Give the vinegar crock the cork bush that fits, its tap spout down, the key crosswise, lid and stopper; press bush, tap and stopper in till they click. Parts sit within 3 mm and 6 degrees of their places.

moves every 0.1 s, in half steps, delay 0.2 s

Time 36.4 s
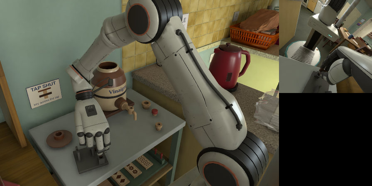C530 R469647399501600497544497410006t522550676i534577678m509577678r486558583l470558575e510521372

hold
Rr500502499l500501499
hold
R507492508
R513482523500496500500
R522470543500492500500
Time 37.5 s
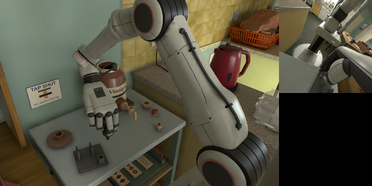C530 R479634421501600495554495416006t522550676i534577678m510577678r486560580l469559572e514522378

R553458600499482496500
R555464599499484496500
R551474596500486496500
R547486585501488497500
R537496565501492497500
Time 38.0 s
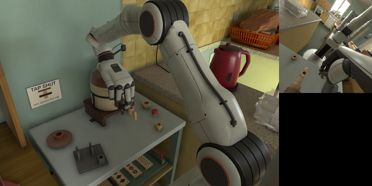C530 R491625444503600493564492424006t522550676i534577678m510577678r486560580l469559572e517530389

R526502543
R514506525504498499500
R506504509
R503500501502498499500
hold
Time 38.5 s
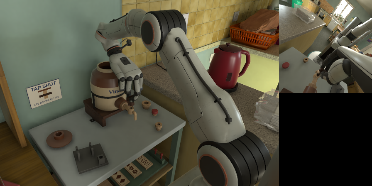C530 R497625455504600493567492426006t522550676i534577678m510577678r486560580l469559572e518535394

hold
R502506499498500501500
R505514502495500504500
R505516502
R503514501
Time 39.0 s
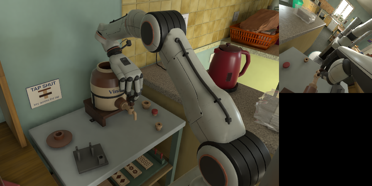C530 R497627455503600491568491427006t522550676i534577678m510577678r486560580l469559572e518536395

R499514498
R499514496
hold
R502502499
hold
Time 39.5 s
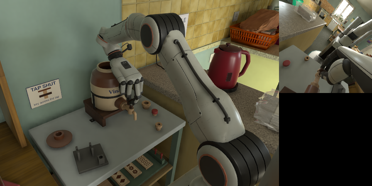C530 R497630455503600491568492427006t522550676i534577678m510577678r486560580l469559572e517537396

hold
R501508497
R501516497
R501522497
R501524497
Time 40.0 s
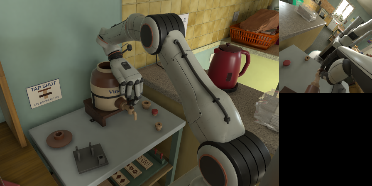C530 R497633455503600491568492427006t522550676i534577678m510577678r486560580l469559572e517538396

R501522497
R502520499
R502514499
hold
hold
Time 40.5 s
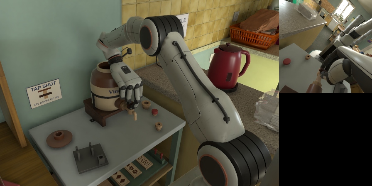C530 R497635455503600491568492427005t522551676i534577678m510577678r486560580l469559572e517539397

R500506500t501513496i498493498m499493497
R502500499t500499500i500499500m500499500
R502500499i500501500m500501500
R502500499498500501500t500499500i500501500m500501500
Rt500499500i500502500m500502500
Rt500498500i500502500m500502500
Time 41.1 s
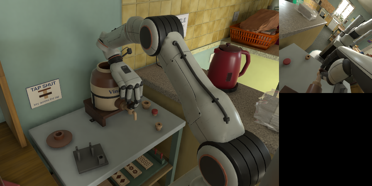C530 R497635455503600491568492427009t521548676i534579679m510579679r486560580l469559572e517539397

Rt500491500i500509499m500512499r500500504l501497503
R501494497500498500500t500486500i500515500m500516499r500498505l500498504
R499488496499492507500t500484501i500518500m499518500r500496506l501498508
R493480494499486518500t500483500i500518500m499516500r500498508l501500505
R487470490496476527500t500487500i500514499m500513500l501500503
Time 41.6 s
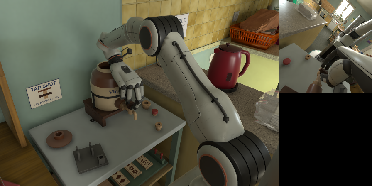C530 R497635455501599490570492429040t521534677i534595679m509596678r486558585l469557577e517538396

R481462486493466535500t500493500m500508500r500501505l500500502
R476456484492460540500t500499500r500500503l500500502
R474454483493456542500l500500502
R468452480496454543500r500500501l501500502
R464454480498454544500
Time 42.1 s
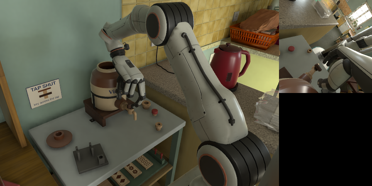C530 R490626452476595481586512450065t521523677i534609678m509609678r486557593l469557582e523526388

R462458481499452541500l501499501
R460460480501452540500l500499501
R455464479502452538500
R452466478504450537500
R449474480507450538500
